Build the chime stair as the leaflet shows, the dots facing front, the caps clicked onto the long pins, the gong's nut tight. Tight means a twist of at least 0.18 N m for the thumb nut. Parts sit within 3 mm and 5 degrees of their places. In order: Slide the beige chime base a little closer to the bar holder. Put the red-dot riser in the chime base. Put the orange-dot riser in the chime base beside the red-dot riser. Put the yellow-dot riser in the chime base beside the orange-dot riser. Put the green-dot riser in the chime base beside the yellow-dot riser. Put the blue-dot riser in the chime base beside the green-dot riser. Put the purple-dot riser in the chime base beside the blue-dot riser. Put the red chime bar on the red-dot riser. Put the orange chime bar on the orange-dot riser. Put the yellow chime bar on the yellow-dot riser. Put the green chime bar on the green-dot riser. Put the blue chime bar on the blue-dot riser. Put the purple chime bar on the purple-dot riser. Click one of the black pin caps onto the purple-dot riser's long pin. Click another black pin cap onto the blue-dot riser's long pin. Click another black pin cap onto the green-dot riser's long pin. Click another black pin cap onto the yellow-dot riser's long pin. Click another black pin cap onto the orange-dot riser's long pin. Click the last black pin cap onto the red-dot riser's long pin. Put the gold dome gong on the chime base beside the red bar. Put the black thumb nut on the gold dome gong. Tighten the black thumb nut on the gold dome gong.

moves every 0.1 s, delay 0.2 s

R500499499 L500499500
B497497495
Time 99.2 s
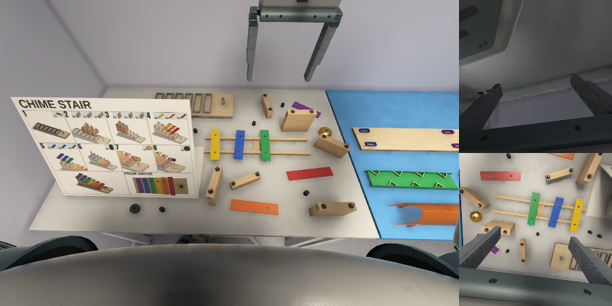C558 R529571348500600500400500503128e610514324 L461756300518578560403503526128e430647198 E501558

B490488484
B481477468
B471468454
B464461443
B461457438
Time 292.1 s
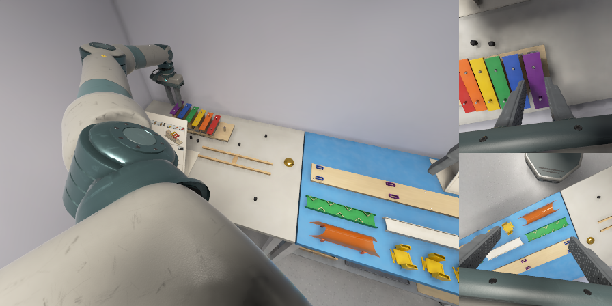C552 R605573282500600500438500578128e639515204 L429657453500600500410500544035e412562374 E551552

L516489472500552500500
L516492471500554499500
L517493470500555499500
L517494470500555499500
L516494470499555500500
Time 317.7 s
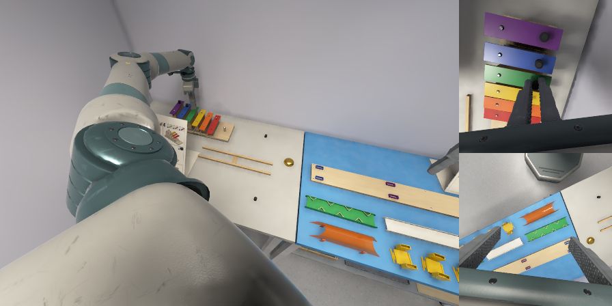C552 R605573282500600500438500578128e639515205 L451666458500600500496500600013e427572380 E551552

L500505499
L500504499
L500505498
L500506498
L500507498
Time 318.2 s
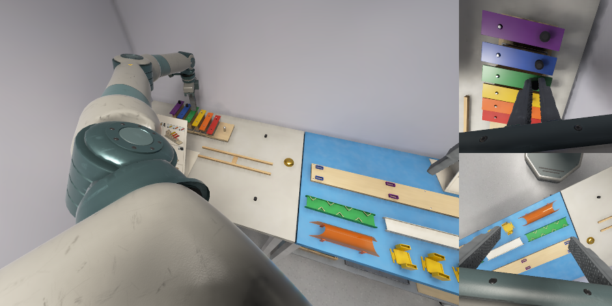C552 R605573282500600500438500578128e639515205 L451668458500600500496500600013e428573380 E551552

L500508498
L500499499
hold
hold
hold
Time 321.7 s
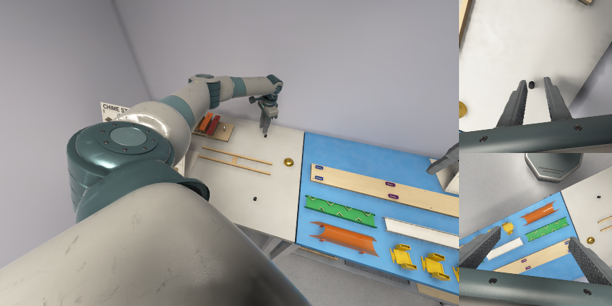C552 R604573282500600500438500578128e638515205 L548681427499600500471500596032e482590380 E551552

hold
hold
hold
L500504498
L501510498500500499500
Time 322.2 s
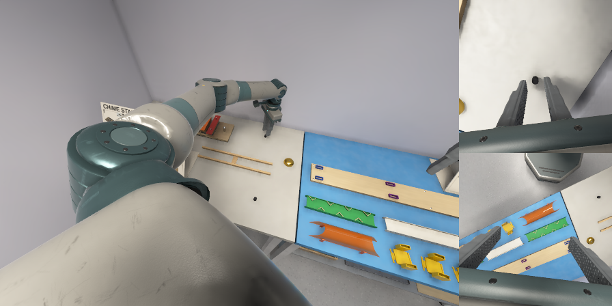C552 R604573282500600500438500578128e639515205 L551684426499600500470500595032e484591379 E551552

L501516498
L500518499
L500515499
L500510498
hold
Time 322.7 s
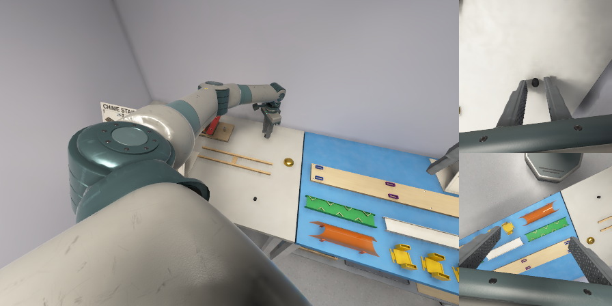C552 R604573282500600500438500578128e639515205 L551690426500600500470500595032e486594377 E551552

L499501498
hold
L499499499500500500468
hold
hold
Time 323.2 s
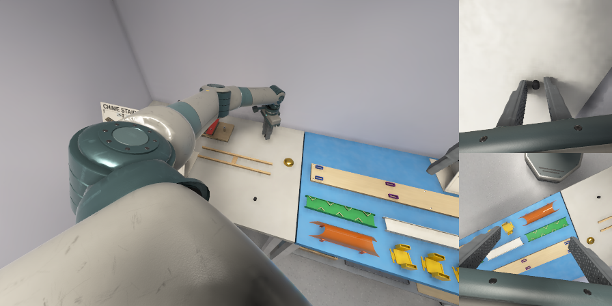C552 R604573282500600500438500578128e639515205 L551691426500600500470500595027e487594377 E551552

hold
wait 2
L496486499e497492505
L490474501500501500500e486485509
L475463506500502500500
L458461511500503500500
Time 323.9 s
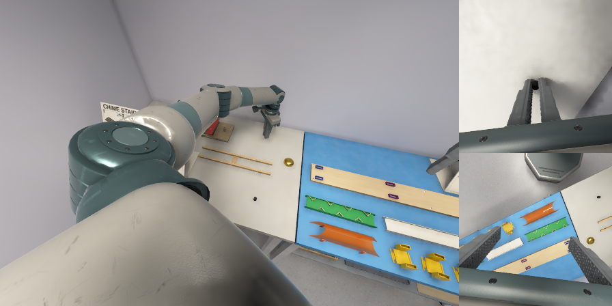C552 R604573282500600500438500578128e638515205 L551690426500600500470500595013e484592378 E551552

L441464516500505500500
L431469519499506500500
L425476521499506500500
L423480522499506500500
L421483522500506500500
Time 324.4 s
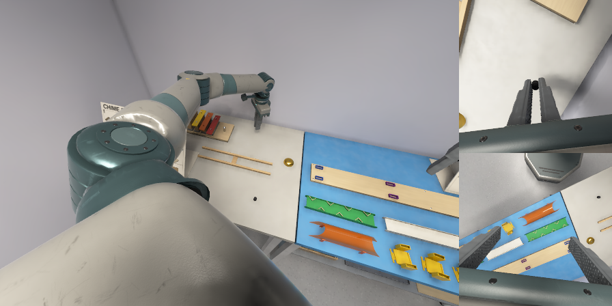C552 R604573282500600500438500578128e639515205 L532676432500600500476500597013e463584383 E551552

L421483522500507500500e450480499
L421483522500507501500
L421484522500507501500
L421485523500506501500
L421486523500506500500
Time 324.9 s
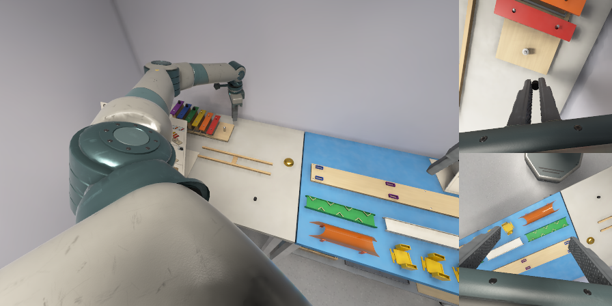C552 R605573282500600500438500578128e639515205 L501670442500600500485500599013e442577383 E551552

L424487522501506500500
L429490520501506500500
L441496516501505501500
L454500512
L471504507500502501500
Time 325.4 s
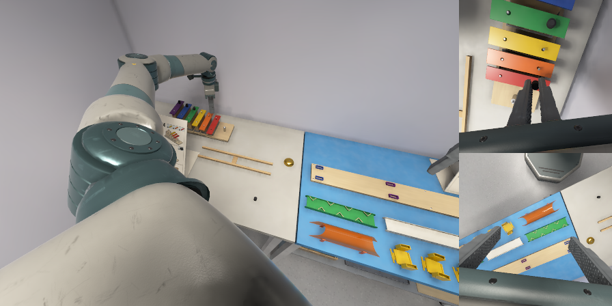C552 R605573282500600500438500578128e639515205 L471665451500600500493500600013e429572380 E551552

L483505504
L493504501
hold
hold
hold
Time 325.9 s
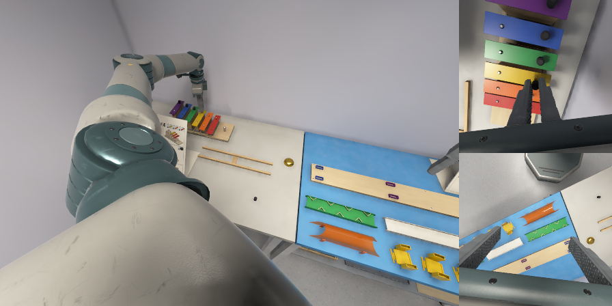C552 R605573282500600500438500578128e639515205 L461667455499600500496500600013e429573380 E551552

hold
L500500498
L500502498
L499504498
L499505498
L499505499
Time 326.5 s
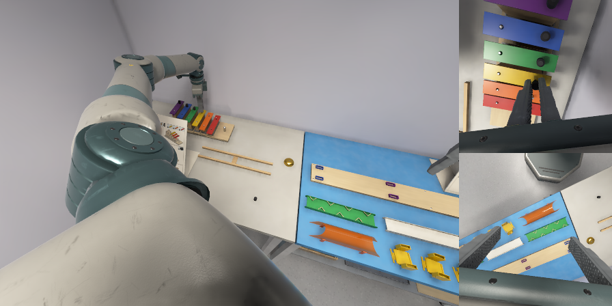C552 R605573282500600500438500578128e639515205 L461668455499600500496500600013e429573380 E551552

L500505499
L500506499
L500505498
L500504498
L500504498
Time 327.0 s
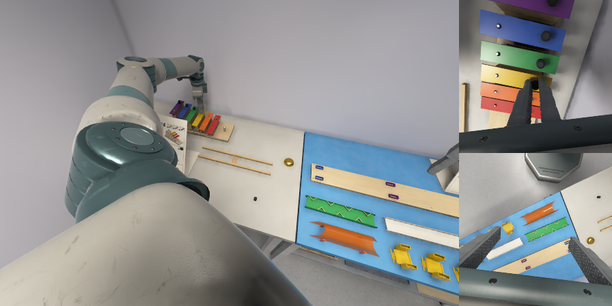C552 R605573282500600500438500578128e639515205 L461671455499600500496500600013e430575380 E551552

L500505498
L500507498
L500508498
L500509498
L500499499
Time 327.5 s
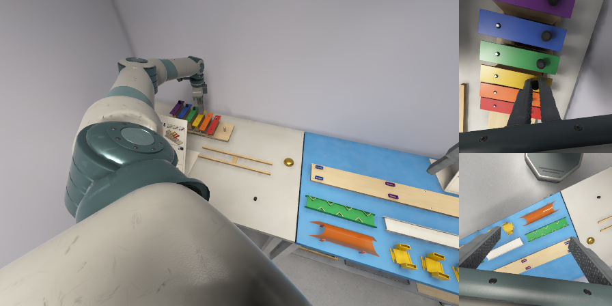C552 R605573283500600500438500578128e639515206 L461672455500600500495500600013e431575381 E551552

hold
hold
hold
hold
L500499498501500500500
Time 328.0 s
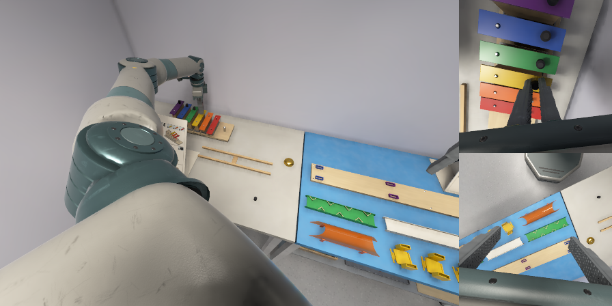C552 R605573283500600500438500578128e639515205 L461671455500600499496500600013e431575380 E551552

L500499498501500500514
L500499498500500500508
hold
hold
L500493498
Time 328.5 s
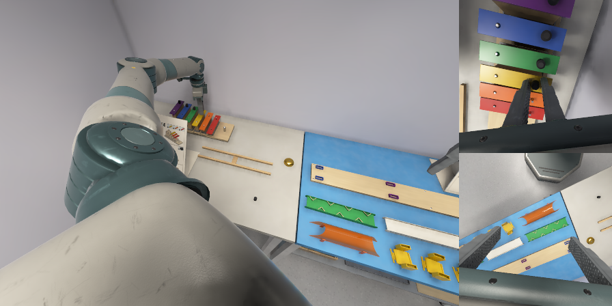C552 R605573282500600500438500578128e639515205 L461672455499600500496500600021e430575380 E551552

L500481497
L505472489
L513470474501499500500
L524475455500498499500
L533484438500496499500
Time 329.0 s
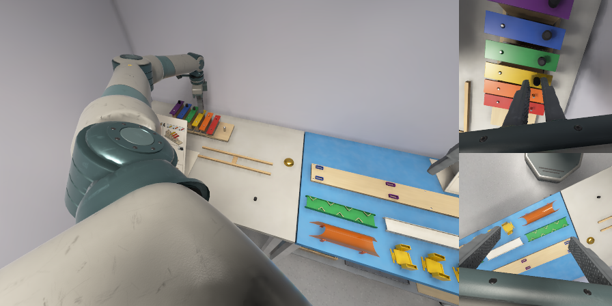C552 R605573282500600500438500578128e639515204 L462665452499600500495500600021e426571379 E551552

L539491427500495499511
L543497420499495500500
L544501418499495500500
L544502417499495499500
L544503418499495499500
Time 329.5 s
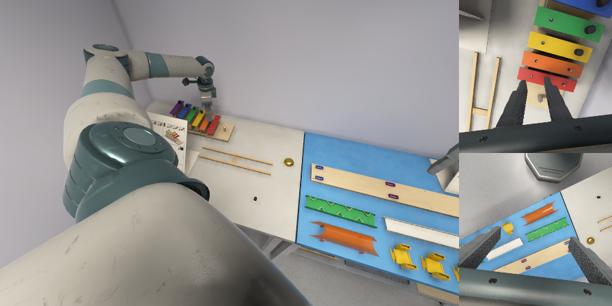C552 R605573282500600500438500578128e639515205 L477662426499600501490499599032e414564375 E551552

L544503418499495499500
L544503418499495499500e515511506
L545503417499495500500
L545502417499495500500
L544502418499495500500
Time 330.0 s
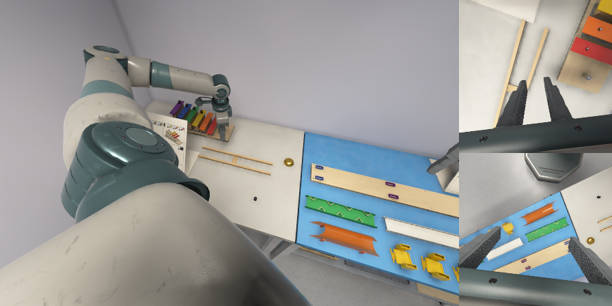C552 R605573282500600500438500578128e639515205 L494663394500600502483498598032e416566376 E551552

L544502419499495499500
L544503419499495499500
L543505419499496500500
L543508419500496500500
L541515423500496500500e563550499
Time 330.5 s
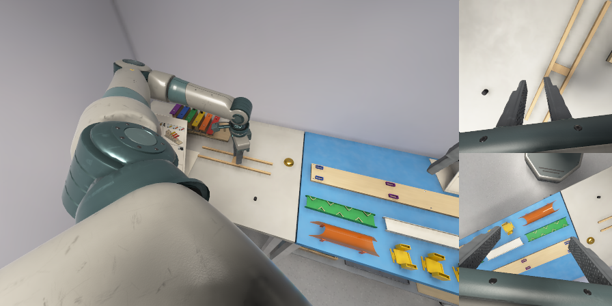C552 R605573283500600500438500578128e639515205 L512665362500600501476499597032e431579379 E551552

L538527429500496499500
L531536442500496499500
L522541459
L512537475
L506527488
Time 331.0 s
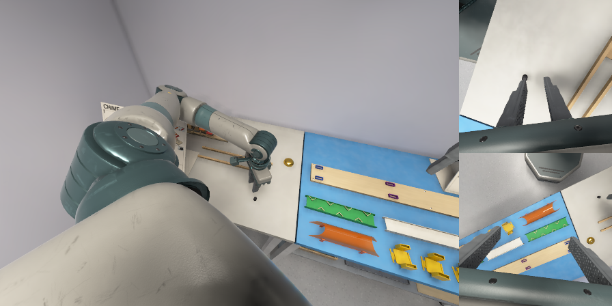C552 R605574283500600500438500578128e639515205 L525676336500600501471499596032e452600376 E551552

L502517494
L500508498500500500500
hold
hold
hold
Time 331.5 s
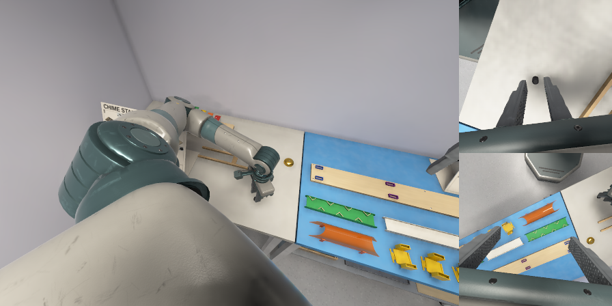C552 R605573283500600500438500578128e639515205 L527684333500600501470499595032e454605374 E551552

hold
hold
hold
L499500499
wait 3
L501505499499500500500
L501511499
L501517499
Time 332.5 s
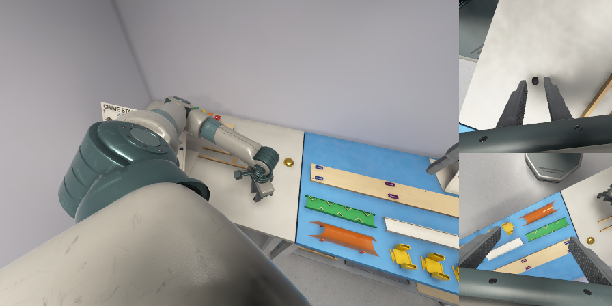C552 R605573283500600500438500578128e639515205 L527684333500600501470499595032e454605374 E551552

L501519500
L500515499
L500510499
L500505499
L500502499
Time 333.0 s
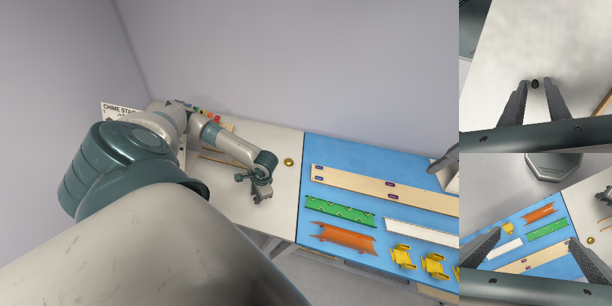C552 R605573283500600500438500578128e639515205 L527691333500600500470500595032e454607372 E551552

hold
L500499499500500500468
L500499499
hold
hold
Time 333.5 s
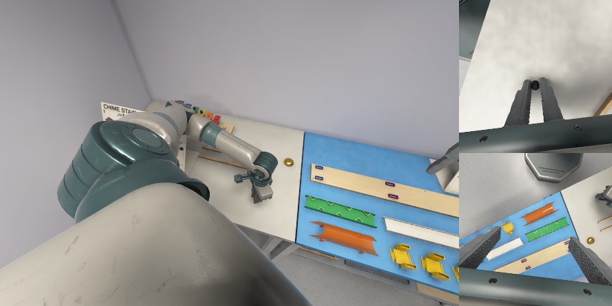C552 R605573283500600500438500578128e639515205 L527691333500600500470500596012e454608372 E551552

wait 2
L496489505
L492480514500501500500
L484473532500502500500
L475473549500503500500
L468477563500504500500e456452515
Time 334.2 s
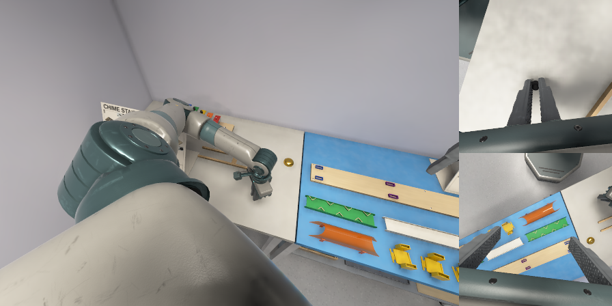C552 R605573283500600500438500578128e639515205 L525687337500600500471500596013e451603374 E551552

L464481572500504500500e453450512
L462484576500505500500
L462485577501505500500
L462486577501505500500
L462486577501505500500
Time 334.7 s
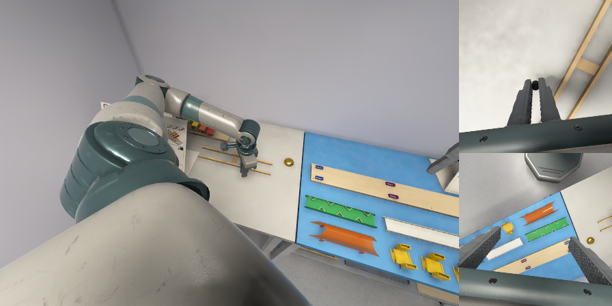C552 R605573283500600500438500578128e639515205 L512679365500600499477501597013e433584378 E551552

L462487577501505500500
L462487577501504500500
L462487577501504500500
L462486577501505500500
L462486577502505499500
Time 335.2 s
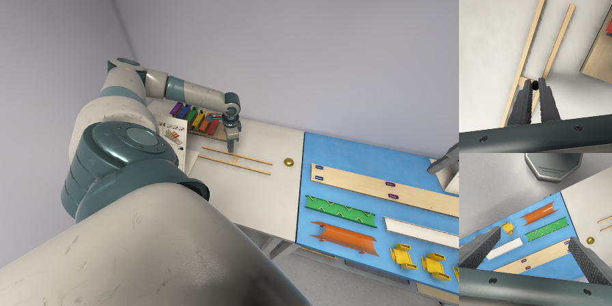C552 R605573283500600500438500578128e639515205 L498675396500600500483500599013e422573377 E551552

L461486577502505500500
L461486577502505500500e506495504
L461487576501505500500
L463490574501505500500
L465493570501505500500
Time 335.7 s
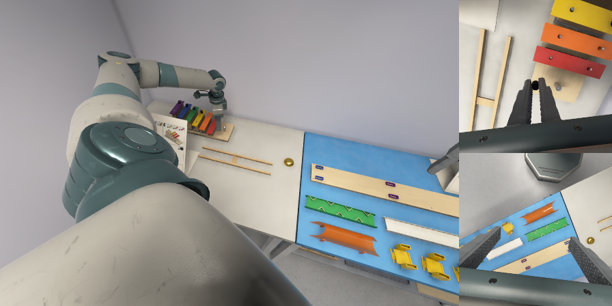C552 R605573282500600500438500578128e639515205 L483670428500600500490500600013e421570378 E551552

L471498559
L477502545502503501500
L485505528
L492506515
L496505505
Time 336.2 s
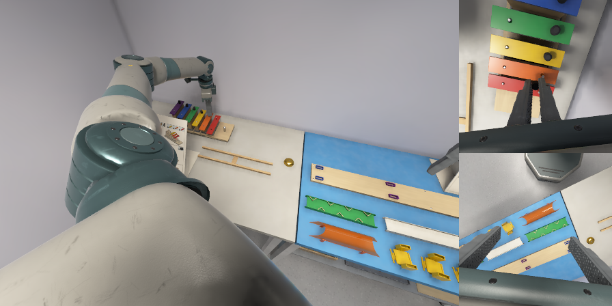C552 R605573282500600500438500578128e639515204 L472669450501600500495500600013e430574380 E551552

hold
hold
hold
hold
hold
hold
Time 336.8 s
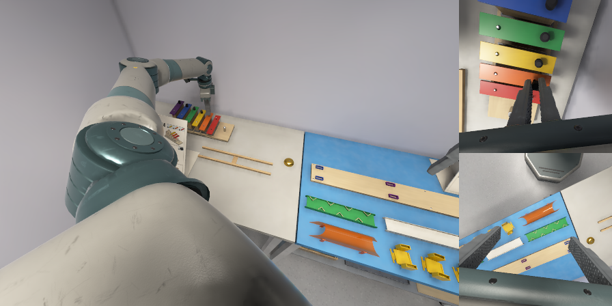C552 R605573282500600500438500578128e639515205 L471671452500600501496499600013e431575380 E551552

hold
L501498498
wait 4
L500499498
L499501498
L499503498
L499505498
L500506498
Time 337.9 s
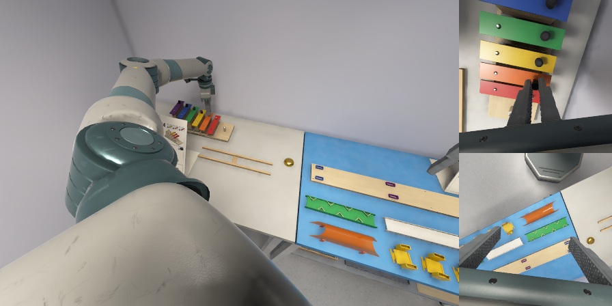C552 R605573282500600500438500578128e639515205 L471672452500600501496499600013e432575380 E551552

L500506498
L500507498
L499505499
L499504499
L500503498
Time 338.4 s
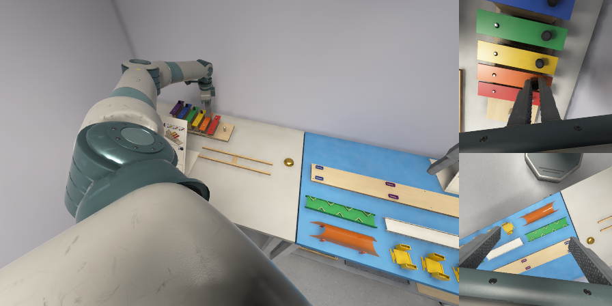C552 R605573282500600500438500578128e639515205 L471674452500600501496499600013e433577380 E551552

L500505498
L500506498
L500508498
L500499499
hold
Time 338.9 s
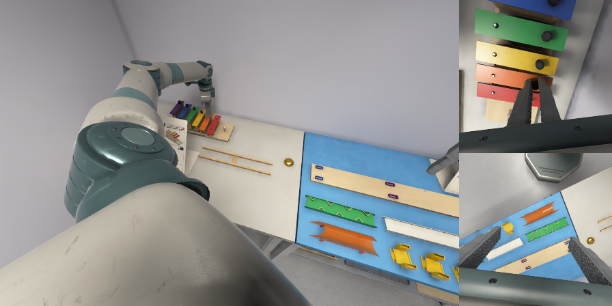C552 R605573283500600500438500578128e639515205 L471675453500600502496499600013e433578381 E551552

hold
hold
hold
hold
L500499498500500500515
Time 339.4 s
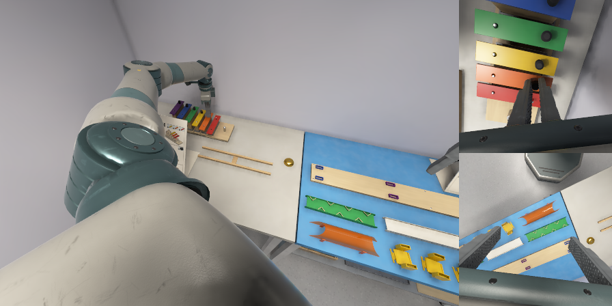C552 R605573282500600500438500578128e639515205 L471675452500600501496499600013e433577380 E551552

L500499498500500500508
L500498498
L500489497
L501477495
L507469483500498500500
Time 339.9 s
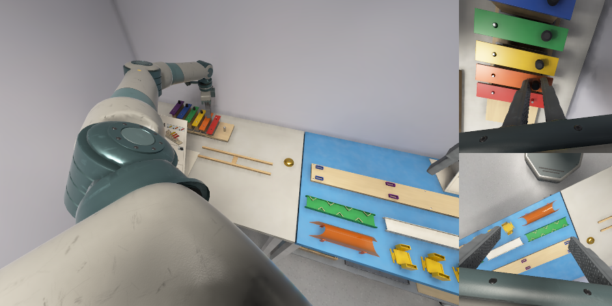C552 R605573282500600500438500578128e639515205 L471675452500600501496499600021e433577380 E551552

L515468468500496500500
L523471449500493500500
L527475434499490499511
L527479424499488499500
L526481419499487499500
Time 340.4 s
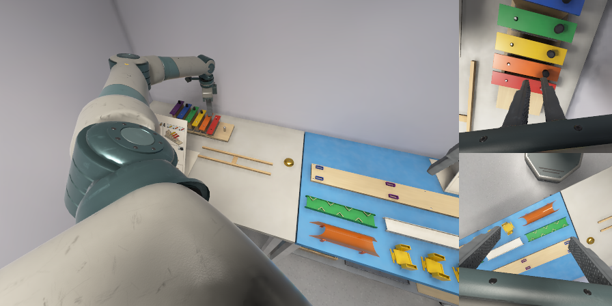C552 R605573282500600500438500578128e639515205 L476665442500600502491498600022e422569378 E551552

L521483416499486500500
L515484414498485500500
L506484414498484499500
L498484414498484499500
L487483416498483499500
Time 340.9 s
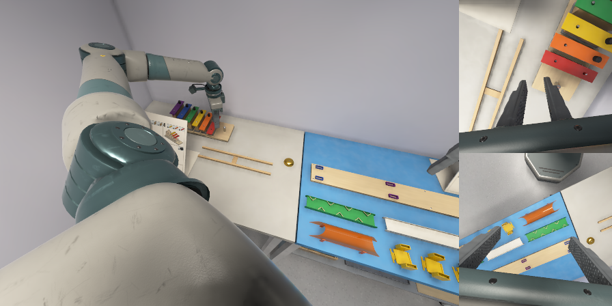C552 R605573282500600500438500578128e639515205 L484658411500600502473498596032e411561374 E551552

L477483419498482500500
L464483424498482500500
L454483430498482500500e462457470
L444483438498483500500
L436484445499483499500
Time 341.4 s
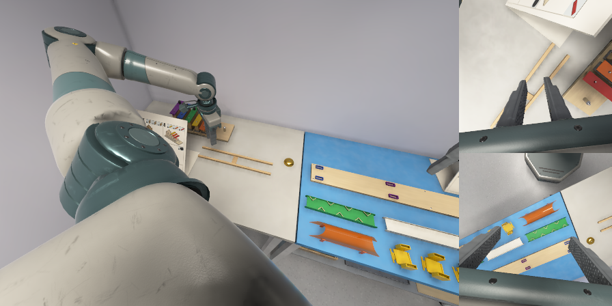C552 R605573283500600500438500578128e639515205 L477651379500600501451499587032e398547366 E551552

L429486453499484500500
L425488459499484500500
L422492465498485500500e472442443
L420498471499486500500e476449444
L422509477499488500500e482463454
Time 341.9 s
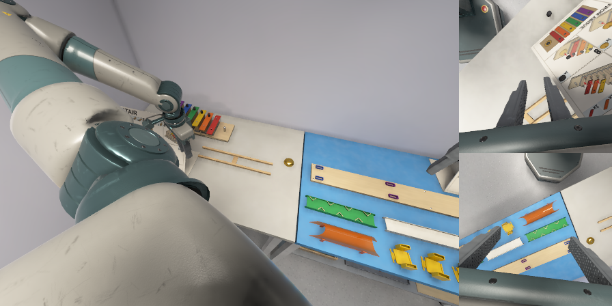C552 R605573283500600500438500578128e640516205 L450646360500600501433500574032e383523346 E551552

L426520481500489500500e489479468
L442536487500492500500e492503489
L460551491500495501500e495526509
L479563495e498548524
L490570497499499501500e503560532
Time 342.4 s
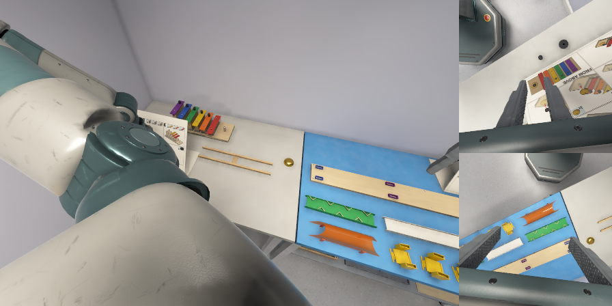C552 R605573283500600500438500578128e640516206 L422654353501600500422501562032e378517335 E551552

L496565498e507557532
L499554498e510547529
L499538498e510534522
L500524498e508520516
L500512499
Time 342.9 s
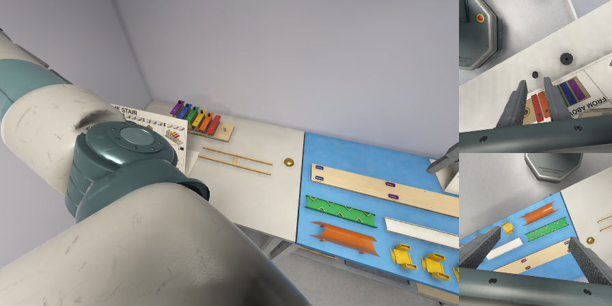C552 R605573283500600500438500578128e640516205 L418679352501600499421501561032e380537345 E551552

hold
hold
hold
hold
L500505498501500500500
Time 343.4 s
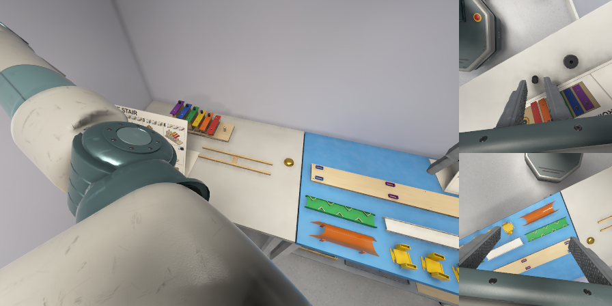C552 R605573283500600500438500578128e640516205 L418684352500600499421501561032e381540348 E551552

L500511498e507509510
L501517498e511512516
L500519498e515515519
L501516498e513511517
L500511499e511509513
Le507504508
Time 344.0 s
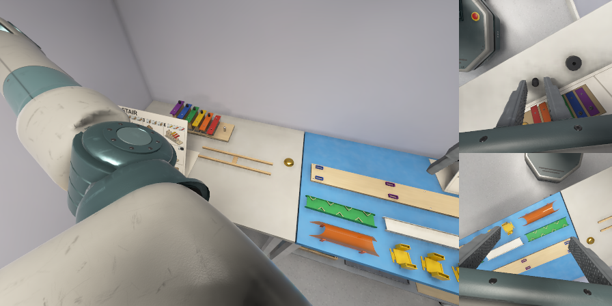C552 R605573283500600500438500578128e640516205 L418689352500600500421500561032e385544353 E551552

hold
hold
L500500499501500500468
hold
hold
